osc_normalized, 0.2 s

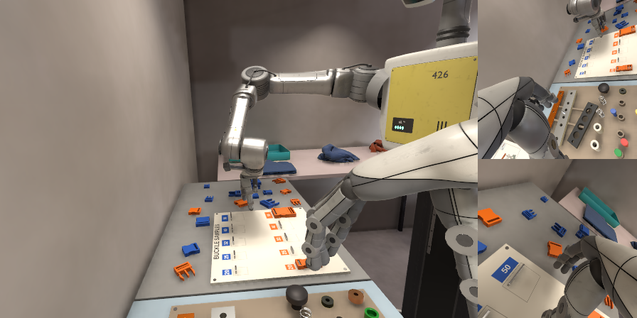R 521 -288 870, -2 1 -100, -22 -97 -1, 71, tips 12 8 134, 25 94 136, 7 94 136, -11 44 71. L 602 343 1066, 0 0 -100, -50 86 0, 104, tips 9 10 133, 25 -112 135, 6 -113 135, -11 -113 131. Base. Camera 789 488 1224, -29 -93 -23, -95 30 -4

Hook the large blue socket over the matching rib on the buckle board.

[0.358, -0.075, -0.027, -0.001, -0.009, 0.028, -0.35, 0.000, 0.000, 0.000, 0.000, 0.000, 0.000, 0.000, 0.000, 0.000, 0.000, 0.000, 0.000, 0.000, 0.000, 0.000, 0.000, 0.000, 0.000, -1.00, 0.000, 0.000, 0.000, 0.000, 0.000, 0.000, 0.000, 0.000, 0.000, 0.000, 0.000, 0.000, 0.000, 0.000, 0.000]
